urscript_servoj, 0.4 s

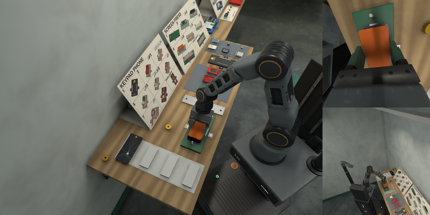R joints 63 17 134 32 36 55, 254 -252 66, 26 18 -95, 57 -82 -1, 63. Torso joints 513. Base. Camera 701 209 1035, -29 -54 -79, -86 50 -2
servoj([1.0981, 0.3013, 2.3365, 0.5562, 0.6290, 0.9668])
rq_move(84)
set_torso([0.513])
set_base([0.000, 0.000, 0.0000])

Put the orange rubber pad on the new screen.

servoj([1.1043, 0.3444, 2.3345, 0.5826, 0.5914, 0.9259])
rq_move(98)
set_base([0.000, 0.000, -0.0001])
